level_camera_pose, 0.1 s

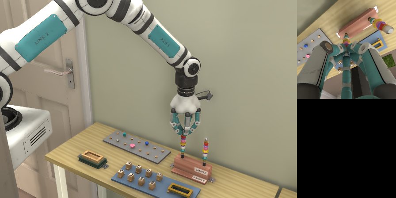R 130 658 1076, 1 100 0, -51 0 -86, 15, tips 0 -15 147, 14 -4 147, 9 12 147, -9 13 147, -15 -5 146. Base. Camera 832, 0 44 90, 100 0 0
R532664519501600500449500414015t500500500i500500500m500500500r500500500l500500500 B500500500

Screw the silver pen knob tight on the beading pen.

R532665519500600500493500400019t500499500i503499500m501501500r499501500l498499500
